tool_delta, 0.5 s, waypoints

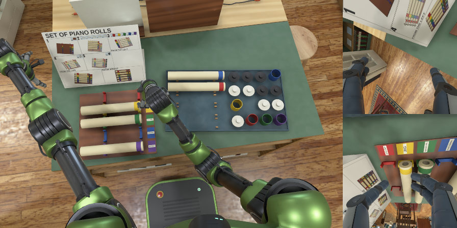R -142 1066 413, -39 92 10, 6 13 -99, 47, tips 0 -33 146, 12 31 147, -12 31 146. L -606 998 517, -14 87 47, 36 49 -79, 126, tips 0 75 145, 12 -74 147, -12 -74 147. Base. Camera 1194, 0 95 30, 100 0 0

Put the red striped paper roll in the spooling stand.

R709433441515508497501t500500500i500500500m500500501 L500500500500500500500 B500500500
